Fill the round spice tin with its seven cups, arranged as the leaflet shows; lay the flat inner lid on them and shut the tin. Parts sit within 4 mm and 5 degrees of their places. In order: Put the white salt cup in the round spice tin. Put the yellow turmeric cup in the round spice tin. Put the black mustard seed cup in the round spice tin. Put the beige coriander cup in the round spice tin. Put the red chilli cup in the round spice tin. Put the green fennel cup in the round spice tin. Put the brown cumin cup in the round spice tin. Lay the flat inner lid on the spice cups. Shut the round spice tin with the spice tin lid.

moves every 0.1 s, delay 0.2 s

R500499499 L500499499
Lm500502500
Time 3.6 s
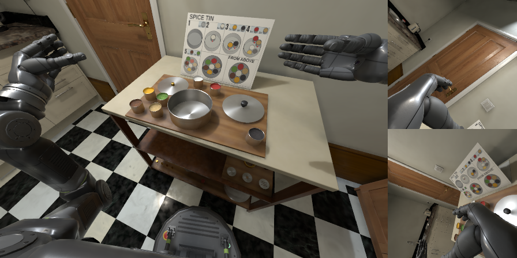C553 R554526319401489504501527596096t515488623i521606624m504606625r487607622l472604602e626585248 L421532336557487581582511444096t515512623i521394624m504394625r487393622l472396602e414619267

Li498500500m500519499r500511501l500502501
Li496500500m500544485r500542494l502524507
Li495500500m502556462r502564467l506554496
Lm502543456r503553448l507562468
Li498500500m502519467r502525453l504539454
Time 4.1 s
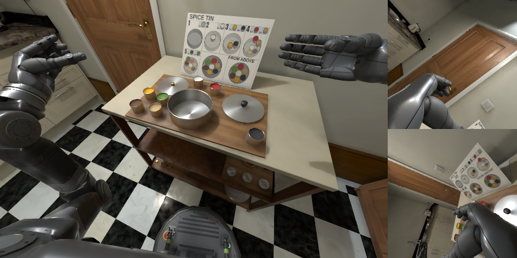C553 R554526319401489504501527596096t515488623i521606624m504606625r487607622l472604602e626585248 L421532336557487581582511444081t515512623i518394624m504437611r488435615l474421609e414619267

Lr501504475l501513464
Lm500501493l501500483
Li499501500m500500496r500500497l501500495
R505496499 L502501502500501502500t500494501i499506501l501500496
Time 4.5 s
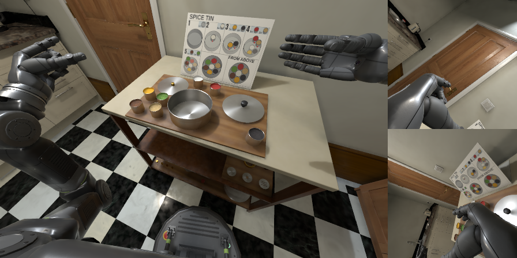C553 R554526319401489504501527596096t515488623i521606624m504606625r487607622l472604602e626585248 L421532336557487581582511444072t515512623i516395624m506456578r490460568l478461564e414619267

R514492497 L507504506500503506500t500489501i500511501
R523488496 L513508511499505511500t500488501i500514501l500500499
R528486496 L519511516499506516500t500487500i500513500
R531485496 L522513519499508518500t500495501i500505501m500500499
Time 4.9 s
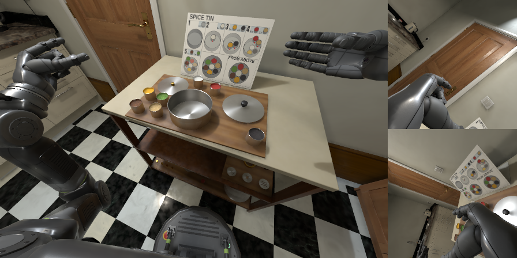C553 R558524319401489504501527596096t515488623i521606624m504606625r487607622l472604602e626584247 L423534337560490579580515442060t515504624i515404625m506456575r490460566l479461560e414619266

R532484495 L524514520499508519500t500483500i501515500m500500497r500499498l500500498
R531485495 L523513520499508519500t500496500i500501500m500501500r500499500l501500500
R531484495 L524514521499508520500t500489499i500511499m500500499r500500499l500500499
R528486496 L524513520499509519500t500504500i500494500m500500501r500500501l500500501
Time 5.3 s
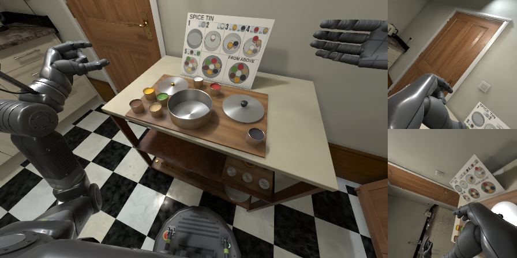C553 R572518317401489504501527596096t515488623i521606624m504606625r487607622l472604602e629580245 L433540346569510572565534433036t515489625i516420626m506456573r490459565l479461559e407617264

R523488496 L524514520499509520500i500496500
R515492497 L524513520498508520500m500500501
L524513520498508519500
L525513520499508519500
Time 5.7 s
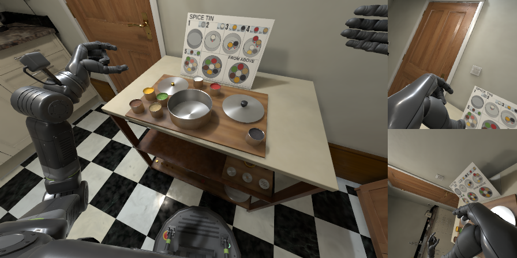C553 R580514316401489504501528596096t515488623i521606624m504606625r487607622l472604602e630578245 L442546353571528564548547426041t515491625i515415626m506456574r490460566l478461560e401612265

L524514520499509519500
L525513520499508520500
L525513520499508520500
L526513520499508519500
